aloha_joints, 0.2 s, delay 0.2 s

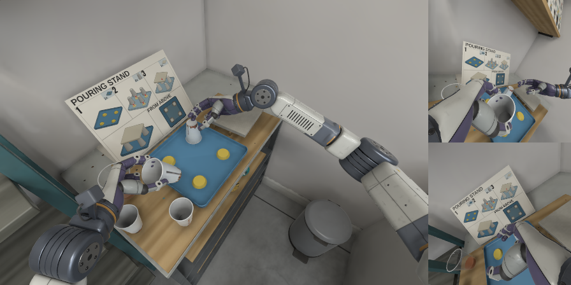R joints 66 44 -48 77 87 -53 63, 720 -196 1067, 10 89 -45, 94 -23 -26, 66, tips 15 6 125, 24 87 126, 6 87 125, -10 40 66, -21 39 59. L joints 58 32 -44 101 65 -51 71, 618 1 1094, -2 -88 -48, -100 4 -4, 53, tips 15 -10 125, 23 -77 126, 6 -78 125, -10 -41 60, -21 -41 54. Torso joints 664. Base. Camera 320 50 1515, 51 -40 -77, -63 -78 -1
[1.009, 0.554, -0.765, 1.766, 1.128, -0.888, 1.232, 0.55, 0.015, -0.010, 0.125, 0.023, -0.077, 0.126, 0.006, -0.078, 0.125, -0.010, -0.041, 0.060, -0.021, -0.041, 0.054, 1.153, 0.765, -0.836, 1.336, 1.520, -0.929, 1.101, 0.69, 0.015, 0.006, 0.125, 0.024, 0.087, 0.126, 0.006, 0.087, 0.125, -0.010, 0.040, 0.066, -0.021, 0.039, 0.059, 0.664, 0.000, 0.000, 0.000]

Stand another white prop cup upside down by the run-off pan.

[0.709, 0.489, -0.613, 1.916, 0.942, -0.609, 1.501, 0.39, 0.015, -0.015, 0.124, 0.023, -0.074, 0.125, 0.006, -0.076, 0.125, -0.011, -0.041, 0.059, -0.021, -0.040, 0.054, 0.870, 0.874, -0.651, 1.626, 1.762, -0.716, 1.238, 0.69, 0.015, 0.006, 0.125, 0.024, 0.088, 0.126, 0.006, 0.087, 0.125, -0.010, 0.040, 0.066, -0.021, 0.039, 0.059, 0.664, 0.000, 0.000, 0.000]
